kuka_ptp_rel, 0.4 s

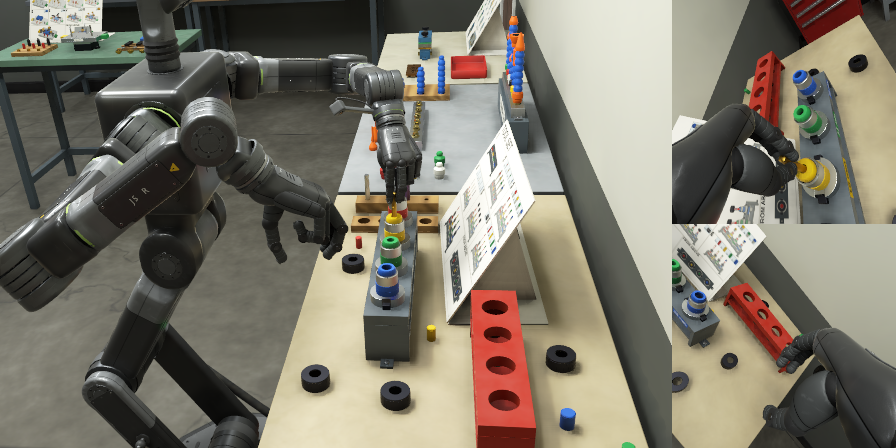R joints 135 99 -102 113 99 -86 -3, 332 -449 342, 0 0 -100, 94 34 0, 48, tips 15 15 124, 24 78 125, 6 79 126, -10 41 66, -21 39 60. L joints 78 35 -76 109 83 -58 1, 420 0 211, 1 -8 -100, -33 94 -8, 0, tips 15 -38 124, 23 -51 126, 6 -54 126, -10 -43 56, -22 -42 51. Torso joints 380. Base. Camera 531 -1297 832, -16 87 -46, 99 14 -7

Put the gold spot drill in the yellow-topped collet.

R: PTP_REL {A1 -0.01, A2 -0.04, A3 0.00, A4 0.02, A5 -0.01, A6 0.01, A7 0.05}
R: GRIP(48.2)
L: PTP_REL {A1 -0.80, A2 0.01, A3 -0.36, A4 -0.06, A5 -0.76, A6 0.61, A7 -0.17}
L: GRIP(0.2)
